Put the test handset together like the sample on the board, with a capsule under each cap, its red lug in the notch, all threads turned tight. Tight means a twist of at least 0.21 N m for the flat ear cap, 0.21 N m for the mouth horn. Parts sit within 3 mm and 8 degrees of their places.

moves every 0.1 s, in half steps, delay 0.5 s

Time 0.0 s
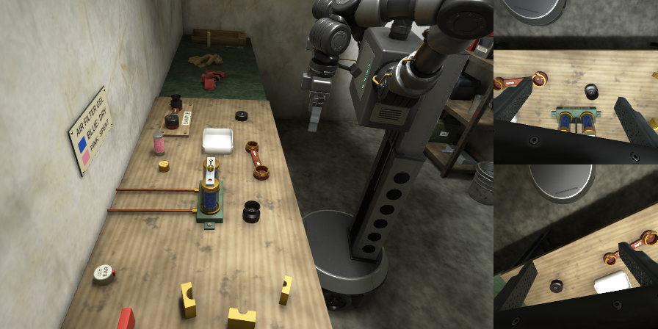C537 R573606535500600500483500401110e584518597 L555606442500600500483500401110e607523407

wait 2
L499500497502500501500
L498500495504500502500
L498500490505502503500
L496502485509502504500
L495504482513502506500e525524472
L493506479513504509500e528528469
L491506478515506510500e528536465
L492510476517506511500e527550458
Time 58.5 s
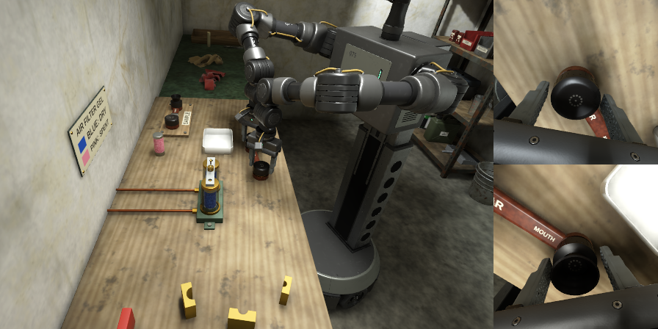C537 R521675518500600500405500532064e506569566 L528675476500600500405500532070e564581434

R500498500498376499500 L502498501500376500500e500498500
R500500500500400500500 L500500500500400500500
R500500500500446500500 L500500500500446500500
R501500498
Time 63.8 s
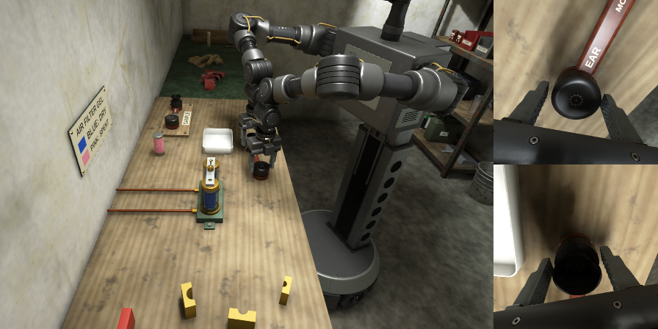C537 R521675518500600500583500556064e504578570 L528675476500600500582500557070e564575437

R500498500500376500500 L500500500500376500500e499502502
R500498500500374500500 L502500501500374500500e499492506
R500500500500374500500 L502500501500374500500
R500500500500376500500 L500498500500376500500e500498500
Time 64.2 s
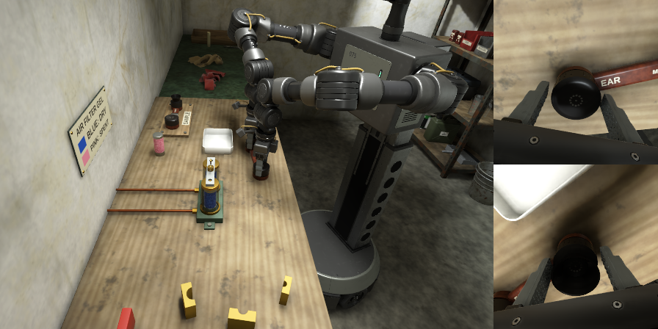C537 R521675518500600500508500600064e504575568 L528675476500600500507500600070e564582434

R500500500500374500500 L500500500500374500500e499496502
R500500500500376500500 L500500500500376500500e499496502
R502500501500374500500 L500500500500376500500e500504500
R500498500500376500500 L500498500500376500500e500502500
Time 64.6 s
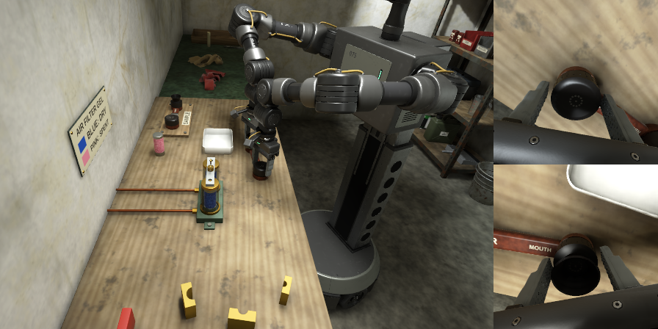C537 R521675518500600500428500569064e505571566 L528675476500600500428500570070e564582434

R500500500500376500500e499498502 L502500501500376500500e502496501
R500498500500376500500 L500500500500376500500e500496500
R500500500501374498500e499500502 L500500500500374500500e499496502
R500500500501402498500 L500500500500402500500
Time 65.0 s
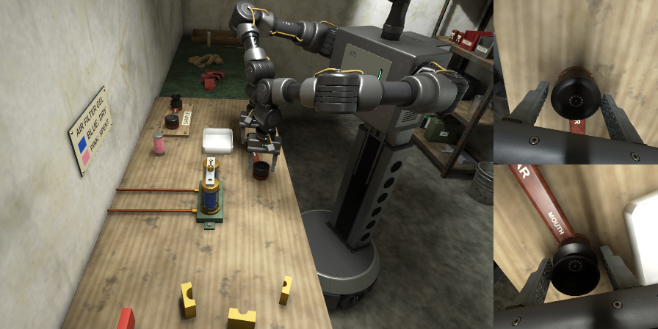C537 R521675518499600500401499488064e506568565 L528675476500600500401500488070e564582434

R500500500500448500500 L500500500500448500500e500498500
R500500500
L502498501500498500500
hold
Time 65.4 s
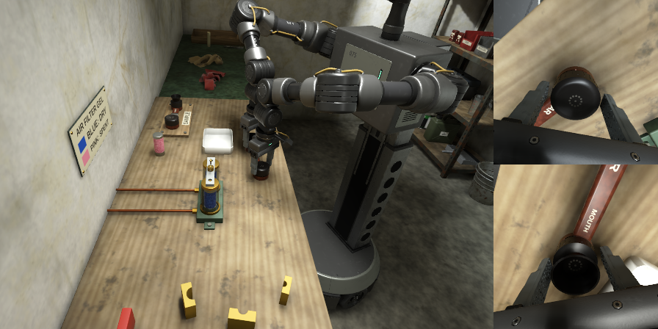C537 R521675518500600500446500416064e507567564 L528675476500600500446500416070e564581434

hold
R500500500500500500485 L500500500500500500485
hold
L500500500
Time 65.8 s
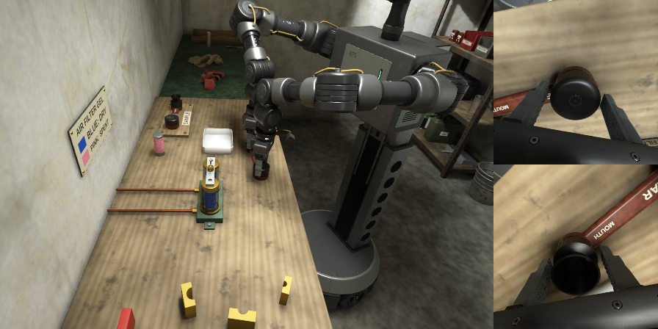C537 R521675518500600500467500406064e507567564 L528675476500600500467500406070e564581434

hold
R500500500500508500500 L500500500500510500500
R500500500500550500496 L500500500500550500496
R500500500500594500500 L500500500500594500500
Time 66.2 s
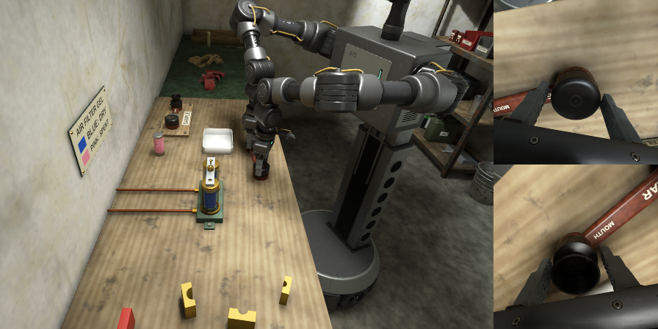C537 R521675518500600500467500406054e507567564 L528675476500600500467500405059e564581434

R500500500500620500500e496514509 L500500500500620500500e497468514
R500500500500624500500 L500500500500624500500
R500500500500626500500 L500500500500626500500
R501500498500626500500e495516506 L502500501500626500500
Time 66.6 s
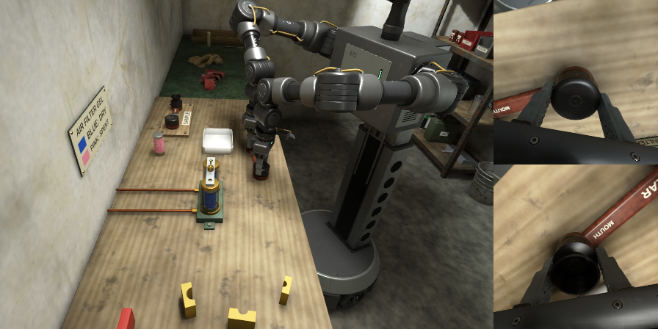C537 R521675518500600500455500411053e506568565 L528675476500600500455500411059e564580434

R501500498500624500500 L502500501500624500500
R501500498500624500500 L502500501500624500500e499468524
R500500500499626502500e496512507 L500500500500626500500e500480518
R500500500499624502500 L500500500498624499500e500492509
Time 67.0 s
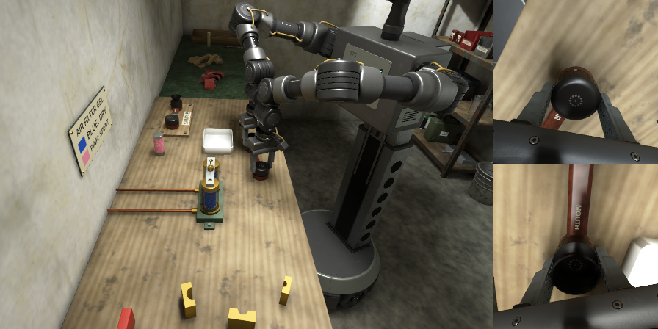C537 R521675518500600500403500476053e505571567 L528675476500600500403500476059e564574437

R500500500500624500500 L500500500500624500500e499500502
R501500498500624500500 L501500498500624500500e499500502
R500500500500626500500 L501500498500626500500e499500502
R502500501500624500500 L500500500500624500500e500502500
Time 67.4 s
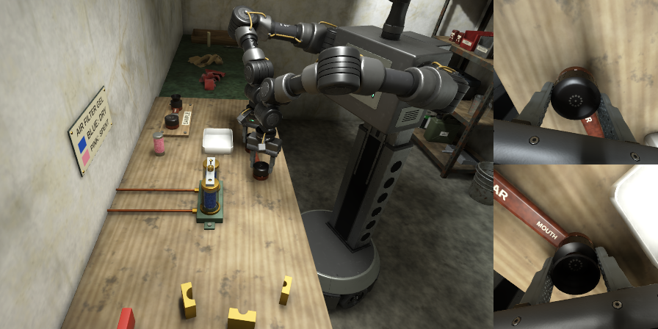C537 R521675518500600500420500560053e505574568 L528675476500600500420500560059e564569440

R500500500500626500500 L500500500499626502500e499500502
R502500501500626500500 L501500498499626502500e499500502
R499500502500626500500 L501500498500626500500e500500500
R501500503500626500500 L501500498500626500500e499502502
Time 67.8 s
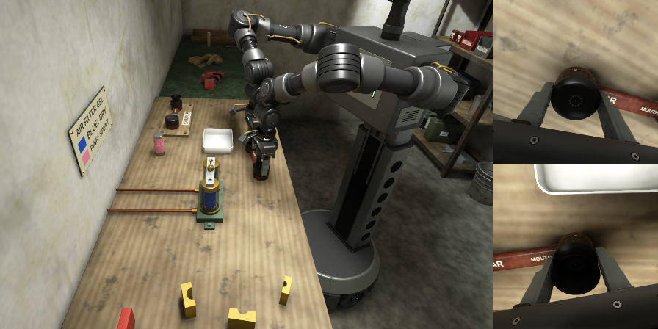C537 R521675518500600500496500600053e504577569 L528675476500600501496499600059e564569441

R499500502500626500500 L501500498500626500500e500500500
R499500502500624500500e501492498 L501500498500624500500e501500498
R499500502500626500500 L501500498500626500500e500500500
R499500502500618500500 L501500498500618500500e500500500
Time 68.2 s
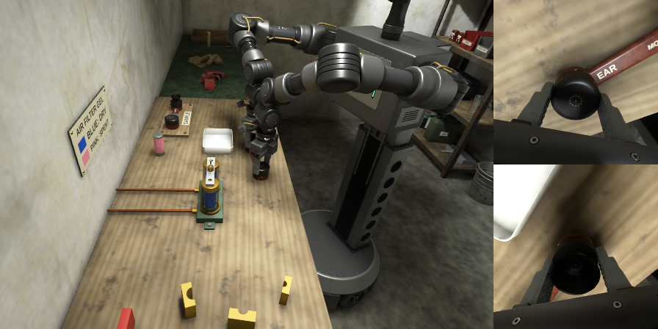C537 R521675518500600500575500567053e503580570 L528675477500600500575500566059e564569441

R502500501500578500500 L501500498500576500500
L501500498500530500500
hold
R499500502500500500500
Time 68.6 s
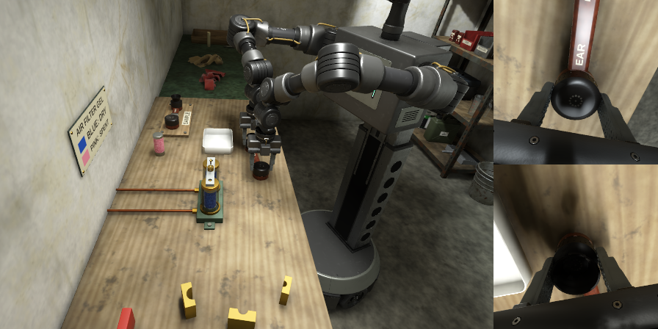C537 R521675518500600500599500485053e503580570 L528675477500600500599500484059e564569441

hold
R499500502500500500511 L501500498500500500511
hold
hold
